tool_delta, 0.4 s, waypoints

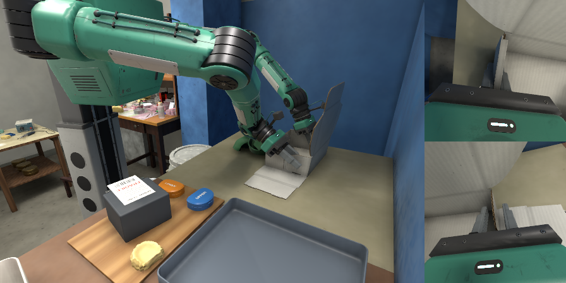R 270 347 675, 69 54 -49, -59 1 -81, 30. L 401 376 862, 36 89 -29, -63 0 -78, 9. Base. Camera 396, -1 37 93, 100 3 0

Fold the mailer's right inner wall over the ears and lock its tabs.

R516508467500491501500 L498500506500501500498 B500500500
